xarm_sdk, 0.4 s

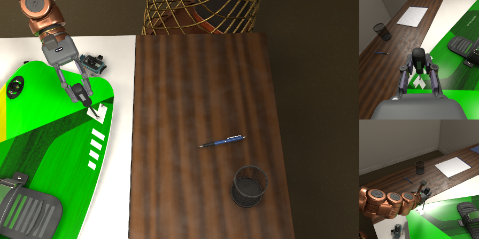R 752 303 217, 26 83 -50, 93 -35 -9, 27. Camera 954 839 1082, -32 -33 -89, -70 72 -1
arm.set_servo_cartesian([752.3, 302.8, 217.4, -169.7, -59.6, 60.3])
arm.set_gripper_position(235)

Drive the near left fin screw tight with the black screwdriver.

arm.set_servo_cartesian([751.8, 305.4, 216.0, -169.5, -59.7, 60.2])
arm.set_gripper_position(9)
